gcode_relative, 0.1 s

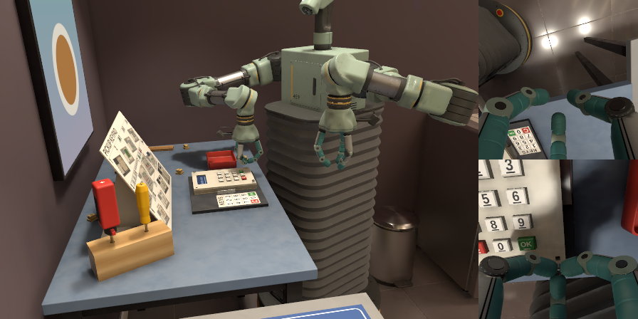R 337 -45 912, 0 -1 -100, -86 -51 0, 5, tips 0 -10 132, 10 6 132, -9 5 132. L 342 385 1048, 0 0 -100, 17 99 0, 25, tips 0 20 147, 18 -10 147, -18 -10 147. Base. Camera 1112 1091 1446, -51 -78 -35, -83 56 -4

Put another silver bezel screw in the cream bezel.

T1 G91 G1 X0.1 Y-0.4 Z-0.2 A0.0 B0.0 C0.0 S0.0
T2 G91 G1 X0.0 Y-0.3 Z0.1 A0.0 B0.0 C0.0 S24.9
